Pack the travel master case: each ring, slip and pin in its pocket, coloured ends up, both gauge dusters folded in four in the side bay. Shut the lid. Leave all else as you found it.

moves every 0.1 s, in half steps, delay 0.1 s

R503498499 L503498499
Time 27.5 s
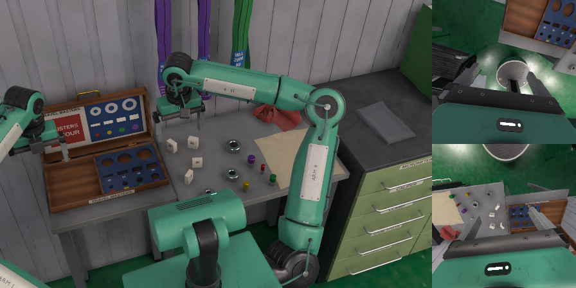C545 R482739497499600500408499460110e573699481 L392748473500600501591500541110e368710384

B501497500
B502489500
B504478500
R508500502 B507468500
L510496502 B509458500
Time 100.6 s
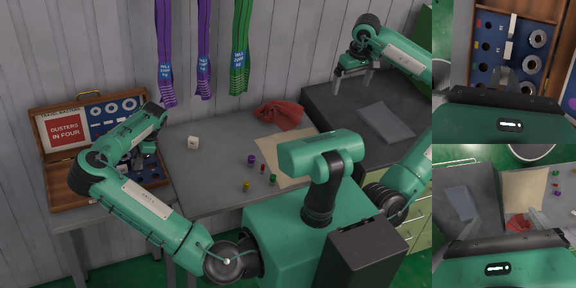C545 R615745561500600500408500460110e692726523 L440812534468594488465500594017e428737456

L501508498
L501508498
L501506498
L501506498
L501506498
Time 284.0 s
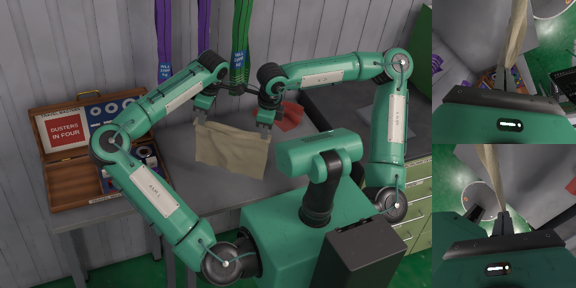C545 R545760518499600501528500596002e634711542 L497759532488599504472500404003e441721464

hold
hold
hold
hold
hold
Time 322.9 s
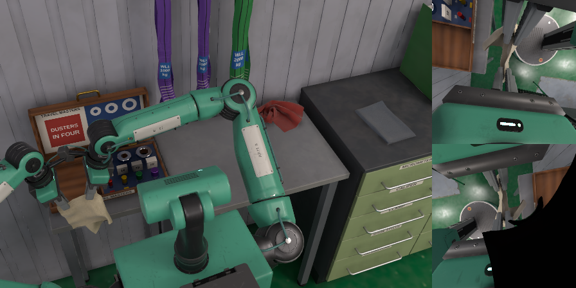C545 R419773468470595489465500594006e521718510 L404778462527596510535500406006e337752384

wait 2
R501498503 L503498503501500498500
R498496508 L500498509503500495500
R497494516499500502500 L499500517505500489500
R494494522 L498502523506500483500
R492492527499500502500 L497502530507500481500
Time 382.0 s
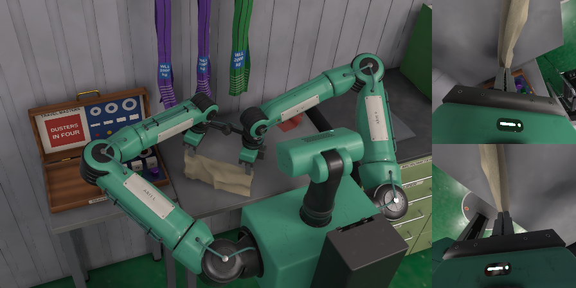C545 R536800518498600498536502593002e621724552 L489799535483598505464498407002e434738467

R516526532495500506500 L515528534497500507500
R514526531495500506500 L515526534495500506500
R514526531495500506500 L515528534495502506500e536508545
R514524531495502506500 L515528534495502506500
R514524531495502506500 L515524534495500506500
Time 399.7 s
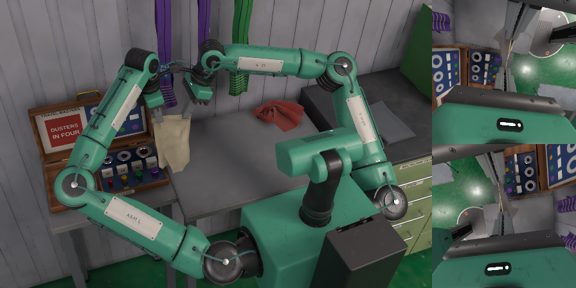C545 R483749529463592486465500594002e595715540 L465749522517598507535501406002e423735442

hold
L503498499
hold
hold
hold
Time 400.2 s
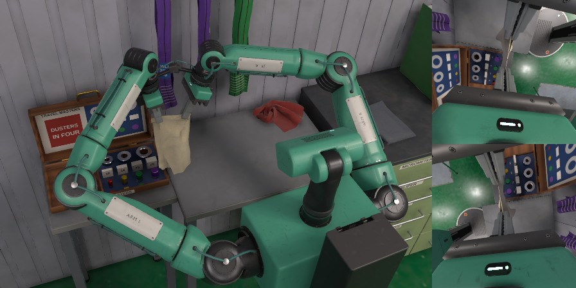C545 R483749528463592487465500594002e595715540 L465749522517598506534500406002e423735442

hold
hold
hold
hold
hold
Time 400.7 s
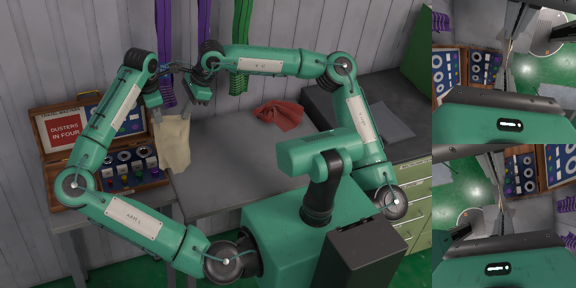C545 R483749528463592487465500594002e595715540 L465749522517598506534500406002e423735442

R503492499 L504498500
R503488499 L506502501500500500517
R503484497 L507504499
R503482497500500500500 L507504499500500500534
R503482497 L504504500
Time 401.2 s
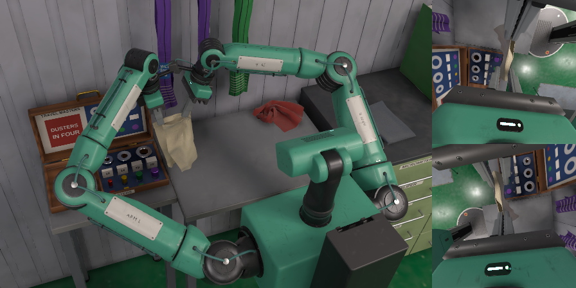C545 R483748529463592487466500594002e595714539 L466750522517598506535500406019e423736442

R503484499 L504504500
R503488499 L503504499
R503492499 L503502499
hold
hold
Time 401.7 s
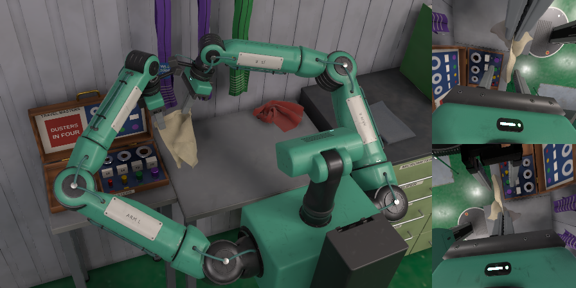C545 R483744528463592487465500594002e594713538 L466751522517598506535500406044e422736442

hold
hold
hold
R504498500 L507498499
R506498501
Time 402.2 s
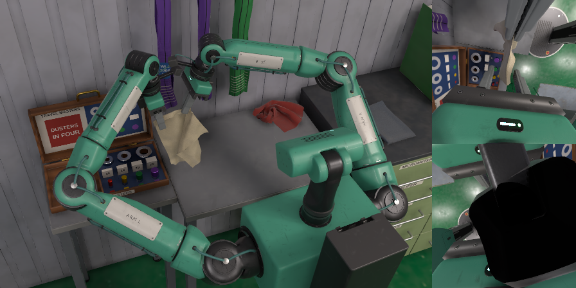C545 R483744528463592487465500594002e594713538 L466751522517598506535500406044e422736442

hold
hold
hold
hold
hold
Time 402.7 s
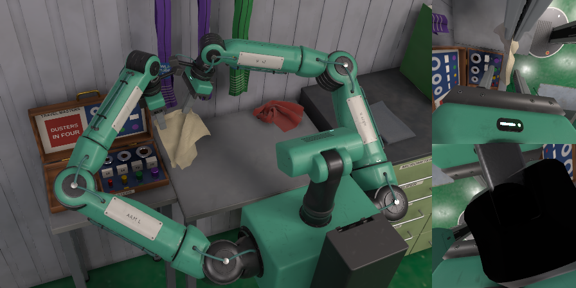C545 R484744529463592487465500594002e595713539 L466751522517598506535500406044e422736442

hold
hold
hold
hold
hold
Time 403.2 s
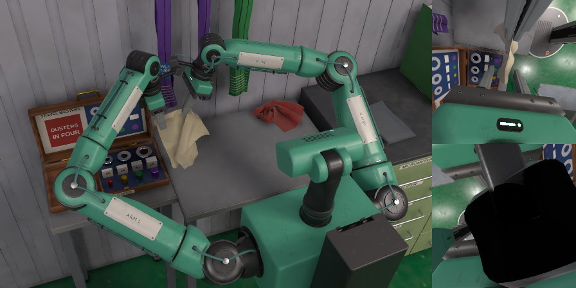C545 R484744529463592487465500594002e595713539 L466751522517598506535500406044e422736442

hold
hold
hold
hold
hold
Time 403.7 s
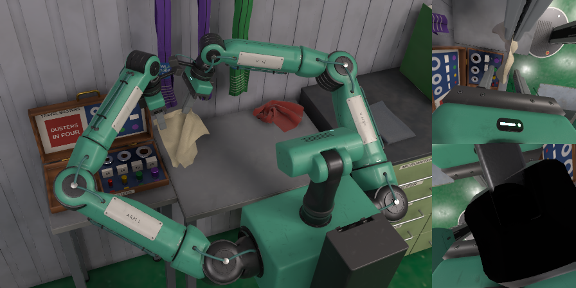C545 R484744529463592487465500594002e595713539 L466751522517598506535500406044e422736442

hold
hold
hold
hold
hold
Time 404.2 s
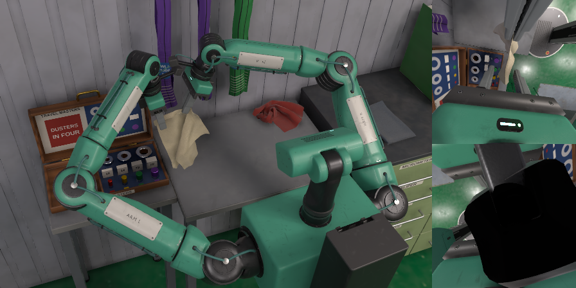C545 R484744529463592487465500594002e595713539 L466751522517598506535500406044e422736442

hold
hold
hold
hold
hold
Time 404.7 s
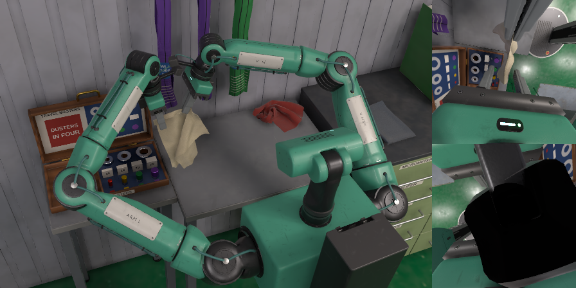C545 R484744529463592487465500594002e595713539 L466751522517598506535500406044e422736442

hold
hold
hold
L505502498501500498500
L507508494503500495500
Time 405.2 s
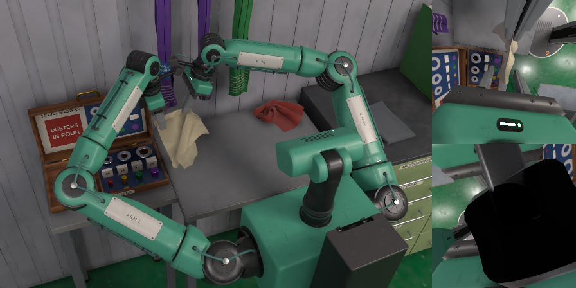C545 R484744529463592487465500594002e595713539 L466751522517598506535500406044e422736442

L508512493504500491500
L510512493504500491500
L509512495502500490500e493510490
L508508497
L505504498502500496500
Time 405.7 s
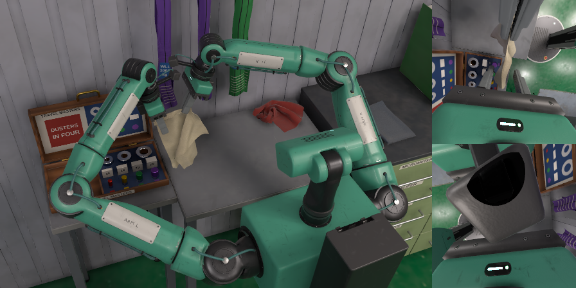C545 R483744529463592487465500594002e595713539 L468755521525596509535500406044e420740439

hold
hold
hold
L503498497500500500460
L503498497500500500460
L503498499500500500460
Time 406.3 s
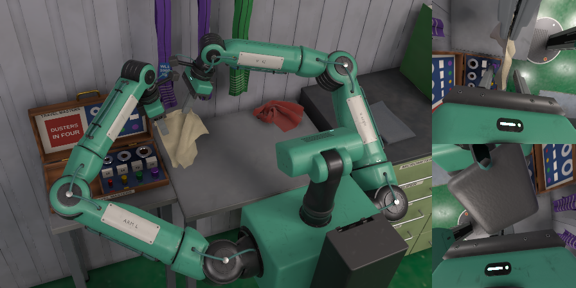C545 R484744529463592487465500594002e595713539 L468756521526596509534500406041e420740438

hold
hold
hold
hold
hold
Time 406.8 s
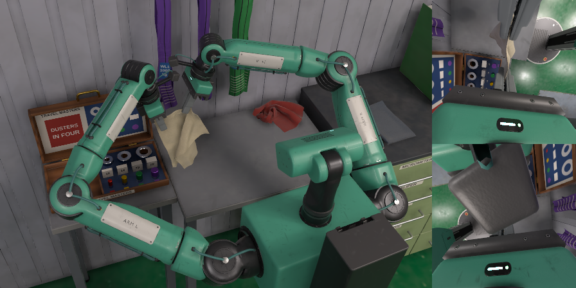C545 R483744529463592487465500594002e595713539 L468756521526596509534500406002e420740438

hold
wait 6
R512500503500502500500 L511496505502502501500
R523502508500504500500 L521494512501504503500
R542504519502508501500 L537494524501506503500
R558506527504510502500 L552492535502510505500
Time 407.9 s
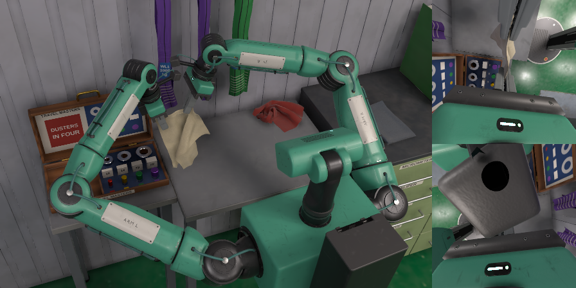C545 R485745529463592487467500594002e597713539 L470755522525596510533501406002e420740440

R569508532504512502500 L564490543502512505500e530478558
R573510534503514499500 L567490546504514506500e537474563
R574510536504514500500 L566492548504514506500e540478565
R574510536504514500500 L566494548504514506500e543480564
R573512538504516500500 L565496550504514506500
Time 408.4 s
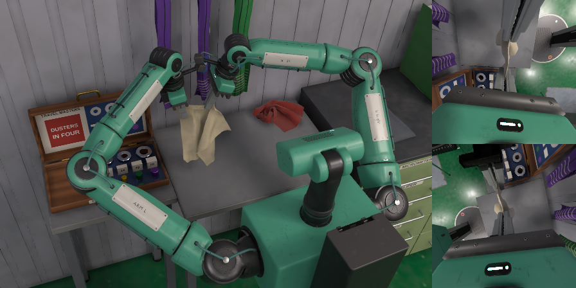C545 R502748539461592495478496597002e615713544 L485753534521597509522504403002e429734455

R571512542506516501500e571502504 L564498552506514505500
R569512545506516501500e571504500 L562504553506516505500
R569514547506518501500e568508501 L559506554506516505500
R568516549506518501500e566510500 L558508556508516506500
R568516549508518502500 L556508555509516504500
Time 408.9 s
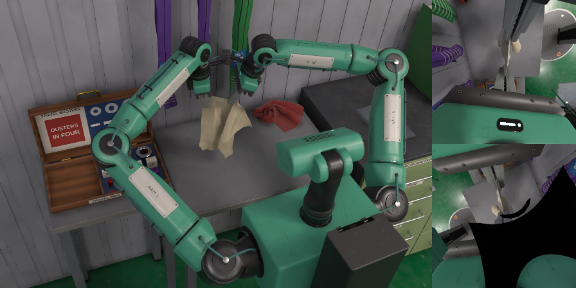C545 R520751550459591505493491599002e635714545 L502754549517598510508508401002e441730472

R568516549508518502500 L554506554507516503500
R566516548506518501500 L554506554508516506500
R566526544507518499500 L554508554508516506500e558498547
R559540534505516498500 L550514550507514503500e552502540
R537556511503512499500 L533536529505510503500
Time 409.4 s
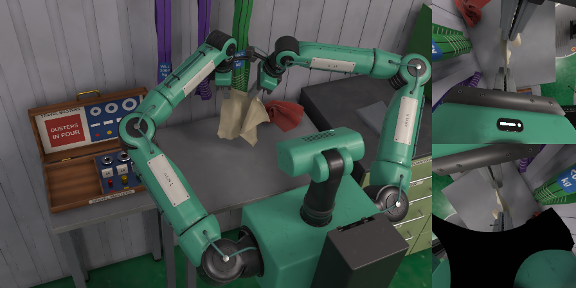C545 R537756564458589518509485598002e652717544 L519758564514598513492515401002e456730486

R517572488499506497500e513518506 L514558504502506501500
R500576467495502496500e498512508 L497566479498502499500
R494572451494500495500 L488564459496500498500
R495568445494500495500 L485560447496500498500
R495564440494500495500 L486558440494500499500e456528480
